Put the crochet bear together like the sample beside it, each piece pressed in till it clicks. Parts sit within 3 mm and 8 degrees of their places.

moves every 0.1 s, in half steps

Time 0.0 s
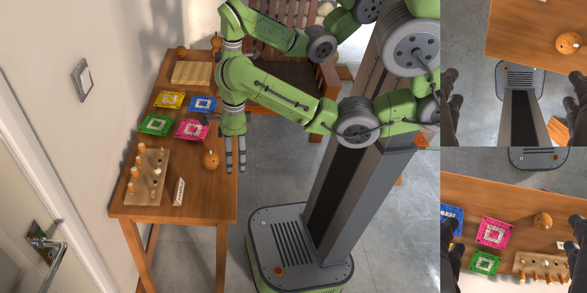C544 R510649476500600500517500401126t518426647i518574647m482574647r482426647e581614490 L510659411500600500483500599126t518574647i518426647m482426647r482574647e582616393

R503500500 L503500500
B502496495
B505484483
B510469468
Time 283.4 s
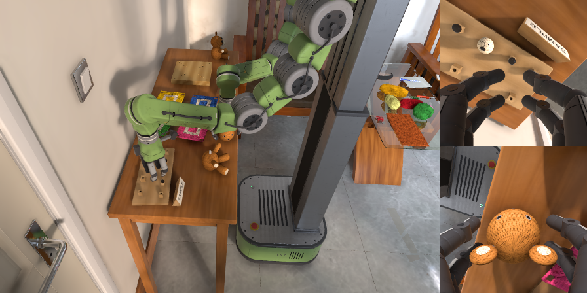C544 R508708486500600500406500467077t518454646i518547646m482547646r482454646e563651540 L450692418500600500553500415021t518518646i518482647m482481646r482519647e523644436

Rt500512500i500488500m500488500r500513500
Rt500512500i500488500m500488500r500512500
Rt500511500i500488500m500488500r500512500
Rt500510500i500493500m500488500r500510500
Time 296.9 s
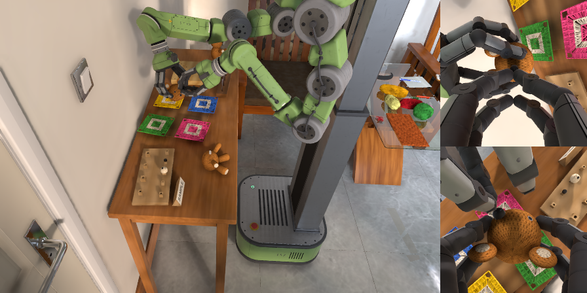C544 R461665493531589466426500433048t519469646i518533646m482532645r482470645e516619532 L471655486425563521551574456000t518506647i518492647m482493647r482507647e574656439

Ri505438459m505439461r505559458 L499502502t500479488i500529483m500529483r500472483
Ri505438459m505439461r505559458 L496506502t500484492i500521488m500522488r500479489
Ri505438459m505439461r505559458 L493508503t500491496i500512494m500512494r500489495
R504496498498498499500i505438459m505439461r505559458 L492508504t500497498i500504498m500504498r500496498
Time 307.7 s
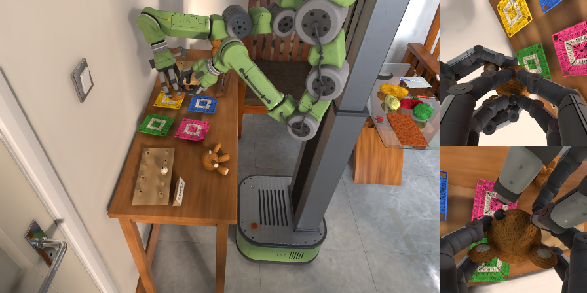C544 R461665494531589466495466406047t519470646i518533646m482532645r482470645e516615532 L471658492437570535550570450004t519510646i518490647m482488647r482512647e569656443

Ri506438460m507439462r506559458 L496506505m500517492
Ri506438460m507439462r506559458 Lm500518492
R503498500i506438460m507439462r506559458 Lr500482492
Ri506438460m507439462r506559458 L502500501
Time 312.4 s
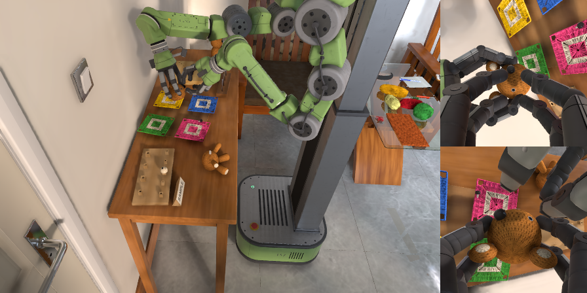C544 R461665494531589466495466406047t519470646i518533646m482532645r482470645e516615532 L475655491437570535550571450018t519517647i518484646m482484646r482516647e571656442

Ri507438460m507439462r507559458 L533484492488506506500
Ri507438459m507439462r507559458 L531502498480510510500
Ri507438459m507439462r507559458 L524522508472514515500
Ri507438460m507439462r507559458 L518534513468516517500
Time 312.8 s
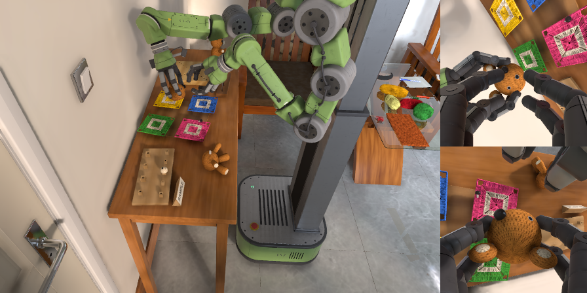C544 R461665494531589466495466406047t519470646i518533646m482532645r482470645e516615532 L480655490435569530542567438022t519519647i518481647m482481646r482519647e575655438

Ri507438460m507439462r507559458 L517538514468516517500
Ri507438460m507439462r507559458 L517538514468516517500
Ri507438460m507439462r507559458 L518538516468516517500
Ri507438460m507439462r507559458 L519536514468518517500
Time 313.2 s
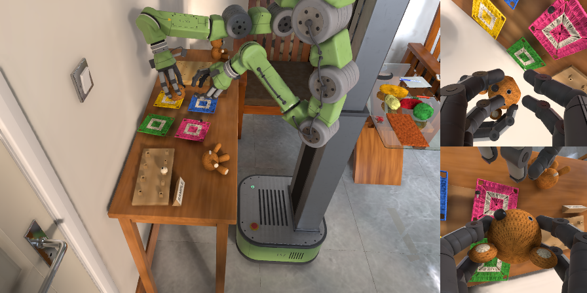C544 R461665494531589466495466406047t519470646i518533646m482532645r482470645e516615532 L483663493429567522526554420022t519519647i518481647m482481646r482519647e578655432

Ri507438460m507439462r507559458 L518536513470518518500
Ri507438460m507439462r507559458 L518538513470516518500
Ri507438460m507439462r507559458 L517538514468516517500
Ri507438460m507439462r507559458 L517536514469516515500
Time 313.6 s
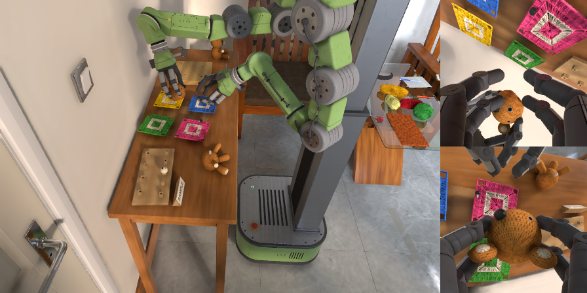C544 R461665494531589467495466406047t519470646i518533646m482532645r482470645e516615532 L486671495424562517510537407022t519519647i518481647m482481646r482519647e578654426

Ri507438460m507439462r507559458 L517536514471518516500
Ri507438460m507439462r507559458 L518538513470518518500
Ri507438460m507439462r507559458 L518538513468516517500
Ri507438460m507439462r507559458 L518538513468516517500
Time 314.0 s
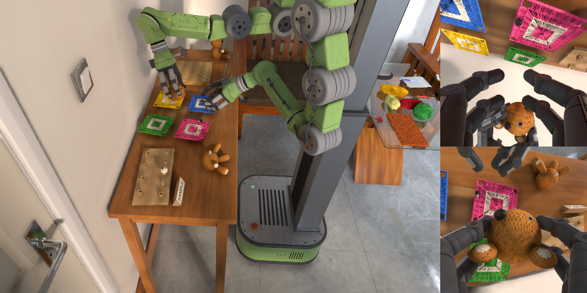C544 R461665494531589467495466406047t519470646i518533646m482532645r482470645e516615532 L489678498418556513495516401022t519519647i518481647m482481646r482519647e576654422

Ri507438460m507439462r507559458 L517538514468516517500
Ri507438460m507439462r507559458 L514546515468516517500
Ri507438460m507439462r507559458 L508552513471516516500
Ri507438460m507439462r507559458 L499556509480512510500
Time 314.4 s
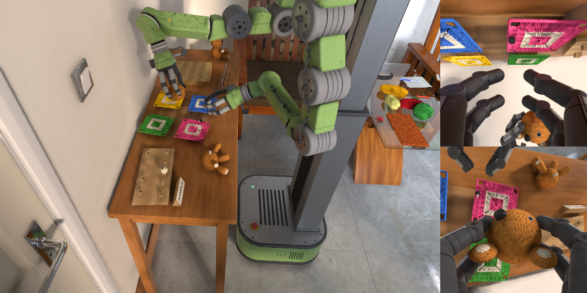C544 R461665494531589467495466406047t519470646i518533646m482532645r482470645e516615532 L491688500413548511483492402022t519519647i518481647m482481646r482519647e572655421

Ri507438460m507439462r507559458 L490552507491506506500
Ri507438460m507439462r507559458 L489540505497502500500
Ri507438460m507439462r507559458 L493524503
Ri507438460m507439462r507559458 L497510500
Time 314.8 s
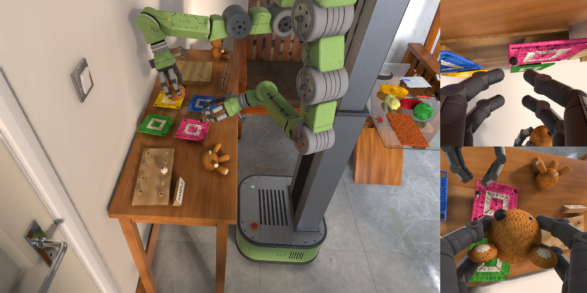C544 R461665494531589466495466406047t519470646i518533646m482532645r482470645e516615532 L489696501412547511481487403022t519519647i518481647m482481646r482519647e572656424

Ri507438460m507439462r507559458
Ri507438460m507439462r507559458
Ri507438460m507439462r507559458
Ri507438460m507439462r507559458
Ri507438460m507439462r507559458 L497502500
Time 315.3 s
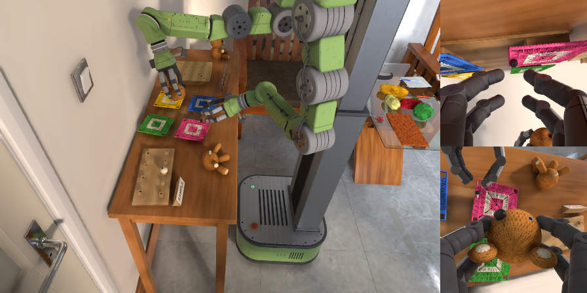C544 R461665494531589466495466406047t519470646i518533646m482532645r482470645e516615532 L489697501413547512480488403022t519519647i518481647m482481646r482519647e572656424

Ri507438460m507439462r507559458 L492506501
Ri507438460m507439462r507559458 L484512501
Ri507438460m507439462r507559458 L479516502
Ri507438460m507439462r507559458 L478516504
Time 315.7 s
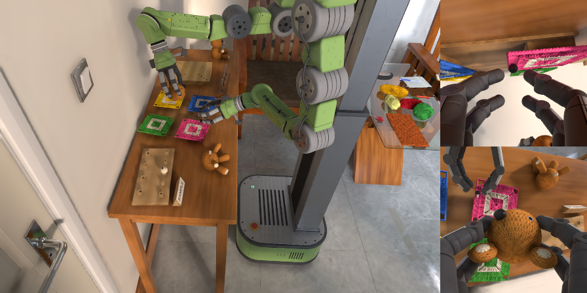C544 R461665494531589466495466406047t519470646i518533646m482532645r482470645e516615532 L485700502413547511481487403022t519519647i518481647m482481646r482519647e573656426

Ri507438460m507439462r507559458 L482514504
Ri507438460m507439462r507559458 L489508502
Ri508438460m507439462r507559458 L494504501
Ri508438460m506439462r507559458
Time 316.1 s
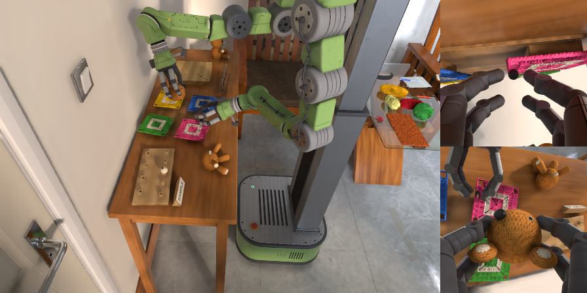C544 R461665494531589466495466406047t519470646i518533646m482532645r482470645e516615532 L482702502413547512480488403022t519519647i518481647m482481646r482519647e572657428

Ri508438460m506439462r507559458 L502500501
Ri508438460m506439462r507559458
Ri508438460m506439462r507559458
Ri508438460m506439462r507559458
Ri508438460m506439462r507559458 L500500500
Ri508438460m506439462r507559458 L497500500
Ri508438460m506439462r507559458
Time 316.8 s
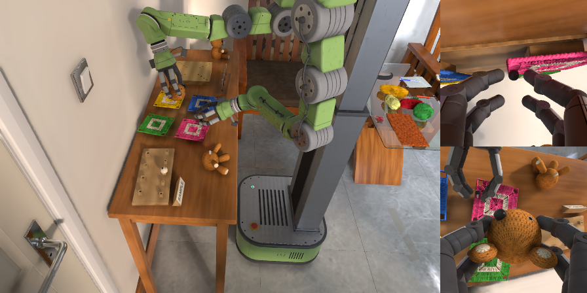C544 R461665494531589466495466406047t519470646i518533646m482532645r482470645e516615532 L482702502413547512480488403022t519519647i518481647m482481646r482519647e572657428

Ri508438460m506439462r507559458
Ri508438460m506439462r507559458
Ri508438460m506439462r507559458
Ri508438460m506439462r507559458 Lt500497500i500503500m500502500r500497500
Ri508438460m506439462r507559458 Lt500495500i500505500m500505500r500495500
Ri508438460m506439462r507559458 Lr500495500
Ri508438460m506439462r507559458 Lt500495500i500505500m500505500r500494500
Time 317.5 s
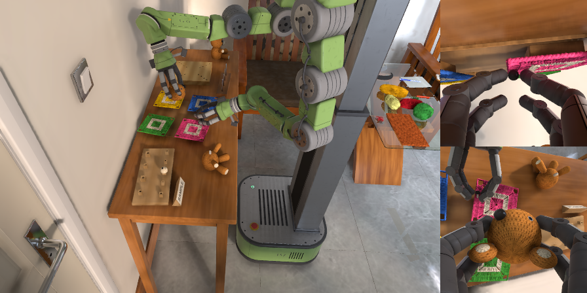C544 R461665494531589466495466406047t519470646i518533646m482532645r482470645e516615532 L482702502413547512480488403013t519514647i518485647m482485646r482515647e572657429

Ri508438460m506439462r507559458 Lt500495500i500505500m500505500r500495500
Ri508438460m506439462r508559458 Lt500499499i500502499m500502499r500497499
Ri508438460m506439462r508559458 Lt500496498i500507497m500505498r500494497
Ri508438460m506439462r508559458 Lt500495497i500509496m500506497r500493496
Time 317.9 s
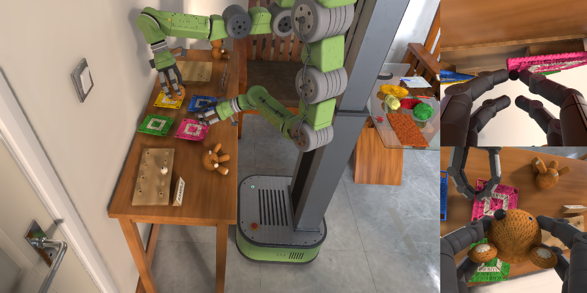C544 R461665494531589466495466406047t519470646i518533646m482532645r482470645e516615532 L482702502413547512480488403010t519513646i518487646m482490645r482509645e572657429

Ri508438460m506439462r508559458 Lt500494498m500506498
Ri508438460m506439462r508559458 L502498501r500497499
Ri508438460m506439462r508559458 L502494501
Ri508438460m506439462r508559458 L503488500
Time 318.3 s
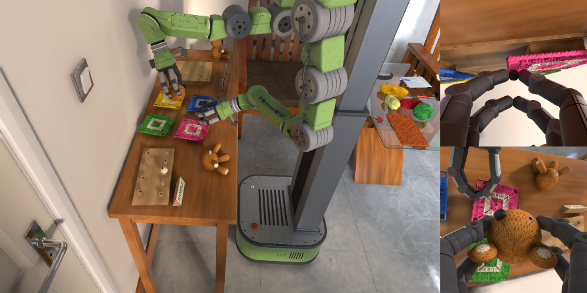C544 R461665494531589466495466406047t519470646i518533646m482532645r482470645e516615532 L482701502413547512480488403009t519512646i518488646m482493644r482506644e572657429

Ri508438460m506439462r508559458 L503484500
Ri508438460m506439462r508559458
Ri508438460m506439462r508559458
Ri508438460m506439462r508559458
Ri508438460m506439462r508559458
Ri508438460m506439462r508559458 L502496501
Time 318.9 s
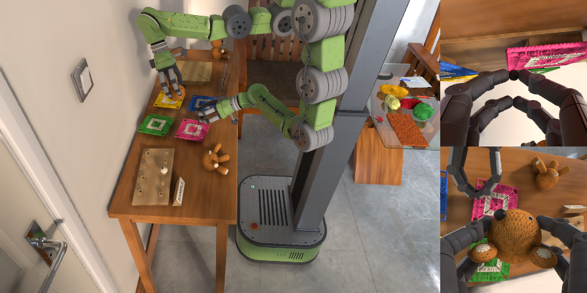C544 R461665494531589466495466406047t519470646i518533646m482532645r482470645e516615532 L482700502413547512480488403009t519512646i518488646m482493644r482506644e573657428

Ri508438460m506439462r508559458 L503490500
Ri508438460m506439462r508559458 L504482501
Ri508438460m506439462r508559458 L506466499497502500500
Ri508438460m506439462r508559458 L506450499494504501500
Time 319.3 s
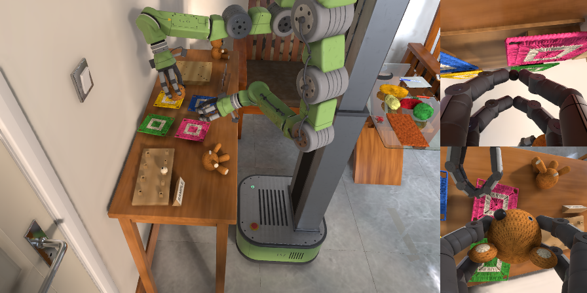C544 R461665494531589466495466406047t519470646i518533646m482532645r482470645e516615532 L482696502413547512480487403009t519512646i518488646m482493644r482506644e573656427

Ri508438460m506439462r508559458 L505442496486512502500
Ri508438460m506439462r508559458 L503444492478520504500
Ri508438460m506439462r508559458 L501452488473524503500
Ri508438460m506439462r508559458 L499460487473526503500
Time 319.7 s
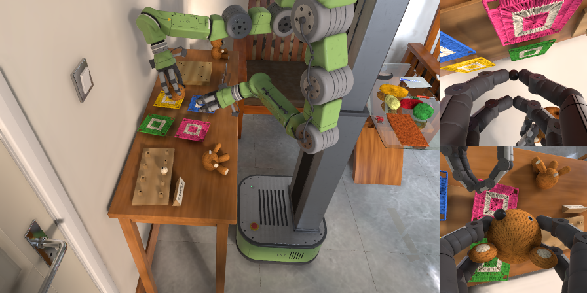C544 R461665494531589466495466406047t519470646i518533646m482532645r482470645e516615532 L483685501414548516468474409009t519512646i518488646m482493644r482506644e576655424

Ri508438460m506439462r508559458 L498464489472526505500
Ri508438460m506439462r508559458 L498466489472526505500
Ri508438460m506439462r508559458 L498466489472526505500
Ri508438460m506439462r508559458 L499468487470524503500
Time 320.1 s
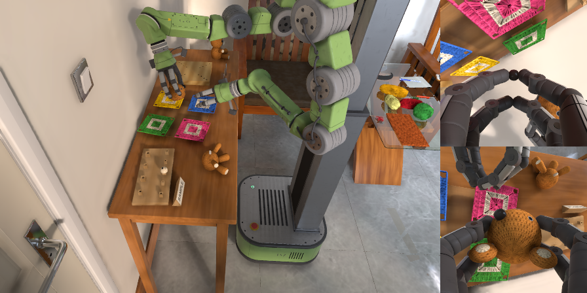C544 R461665494531589466495466406047t519470646i518533646m482532645r482470645e516615532 L482678498416550523453456423009t519512646i518488646m482493644r482506644e580653422

Ri508438460m506439462r508559458 L501468488470524503500
Ri508438460m506439462r508559458 L500466490472526502500
Ri508438460m506439462r508559458 L498466489473526503500
Ri508438460m506439462r508559458 L498466489472526505500
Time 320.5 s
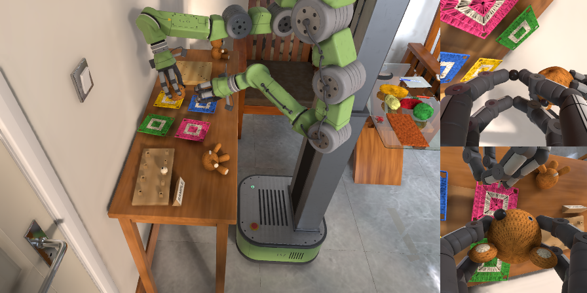C544 R461665494531589466495466406047t519470646i518533646m482532645r482470645e516615532 L482671496420553527442441443009t519512646i518488646m482493644r482506644e583652423

Ri508438460m506439462r508559458 L498466489470526503500
Ri508438460m506439462r508559458 L498466489470524503500
Ri508438460m506439462r508559458 L498466489472524502500
Ri508438460m506439462r508559458 L500466490472526502500
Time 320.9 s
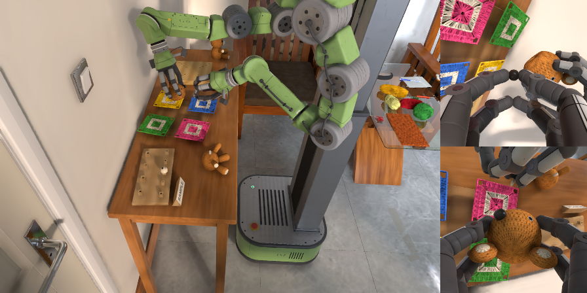C544 R461665494531589466495466406047t519470646i518533646m482532645r482470645e516615532 L481665494424557530435431468009t519512646i518487646m482493644r482506644e585651427

Ri508438460m506439462r508559458 L500466490470526503500
Ri508438460m506439462r508559458 L498466489472526505500
Ri508438460m506439462r508559458 L498466489472526502500
Ri508438460m506439462r508559458 L498466489472526502500
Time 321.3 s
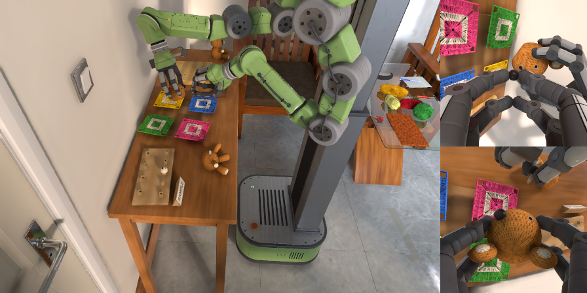C544 R461665494531589466495466406047t519470646i518533646m482532645r482470645e516615532 L481658491428562532433426495009t519512646i518487646m482493644r482506644e583651431

Ri508438460m506439462r508559458 L498466489470524503500
Ri508438460m506439462r508559458 L498468489470524503500
Ri508438460m506439462r508559458 L496472492470526503500
Ri508438460m506439462r508559458 L491478496473524503500
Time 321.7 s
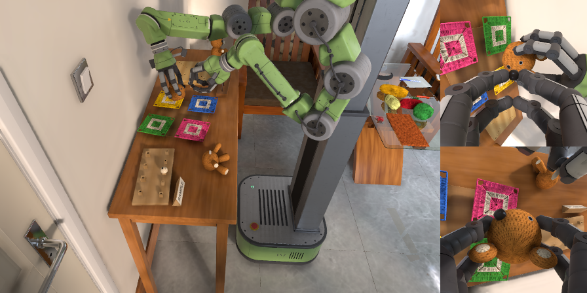C544 R461665494531589466495466406047t519470646i518533646m482532645r482470645e516615532 L480652489433567531436426522009t519512646i518487646m482493644r482506644e579650436

Ri508438460m506439462r508559458 L482496502480518503500
Ri508438460m506439462r508559458 L476512510487512501500
Ri508438460m506439462r508559458 L479518512
Ri508438460m506439462r509559458 L486514509
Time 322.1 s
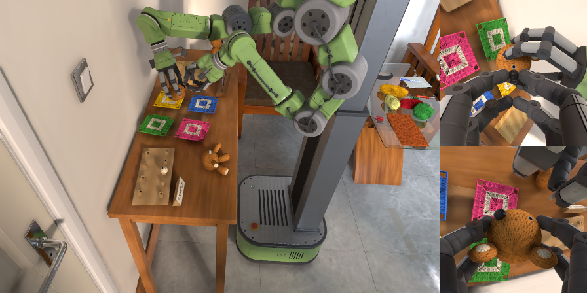C544 R461665494531589466495466406047t519470646i518533646m482532645r482470645e516615532 L475653490435570531440429536009t519512646i518488646m482493644r482506644e573650440

Ri508438460m506439462r509559458
Ri508438460m506439462r509559458 L502502501
Ri508438460m506439462r509559458
Ri508438460m506439462r509559458
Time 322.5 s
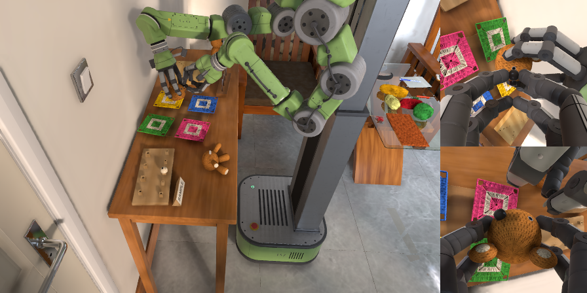C544 R461665494531589466495466406047t519470646i518533646m482532645r482470645e516615532 L474654491435570531440429536009t519512646i518488646m482493644r482506644e573650440

Ri508438460m506439462r509559458
Ri508438460m506439462r509559458 L499502502
Ri508438460m506439462r509559458 L498504503502502501500
Ri508438460m506439462r509559458 L494508505503502502500
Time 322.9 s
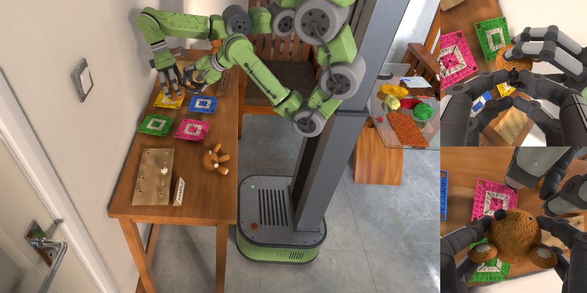C544 R461665494531589466495466406047t519470646i518533646m482532645r482470645e516615532 L474655491435569532440428536009t519512646i518488646m482493644r482506644e573651440

Ri508438460m506439462r509559458 L493510507506502502500
Ri508438460m506439462r509559458 L490514507504502501500
Ri508438460m506439462r509559458 L490514507502502501500
Ri508438460m506439462r509559458 L493510507
